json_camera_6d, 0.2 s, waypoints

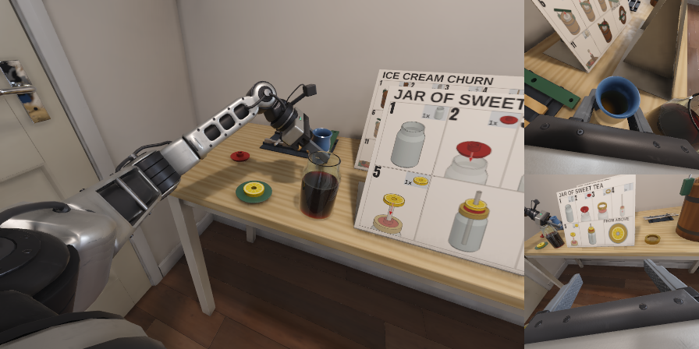R 436 210 3, 12 -17 98, 99 4 -11, 110. L 159 -63 560, 78 54 31, -14 63 -76, 49. Base. Head 38 33. Camera 351, 0 -84 -54
{"right": {"position": [0.436, 0.210, 0.003], "rotation": [0.019, -0.984, -0.176, 0.993, 0.039, -0.110], "gripper": 0.110}, "left": {"position": [0.159, -0.063, 0.560], "rotation": [0.607, -0.555, -0.568, -0.137, 0.631, -0.763], "gripper": 0.049}, "base": [0.000, 0.000, 0.000], "head": [0.664, 0.575]}

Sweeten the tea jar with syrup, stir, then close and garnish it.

{"right": {"position": [0.436, 0.210, 0.003], "rotation": [0.019, -0.984, -0.176, 0.993, 0.039, -0.110], "gripper": 0.110}, "left": {"position": [0.155, -0.081, 0.525], "rotation": [0.582, -0.481, -0.655, -0.212, 0.689, -0.694], "gripper": 0.043}, "base": [0.000, 0.000, 0.000], "head": [0.663, 0.575]}
